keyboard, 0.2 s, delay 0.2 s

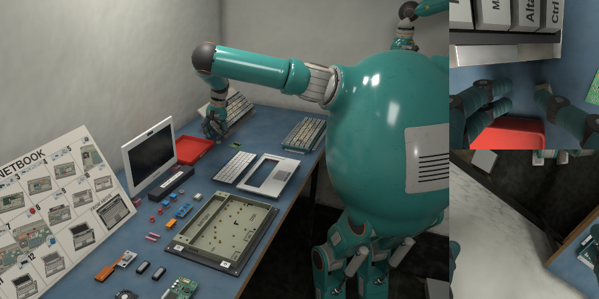R 654 448 1445, 0 100 0, -97 0 -25, 126, tips 0 -75 146, 12 74 147, -12 74 147. L -52 682 1426, -11 98 15, 85 17 -50, 21, tips 0 18 144, 12 -20 146, -12 -19 147. Base. Camera 710, -1 46 89, 100 2 0

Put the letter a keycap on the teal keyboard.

L> d8 r1 s9 z4 thumb 0 1 1
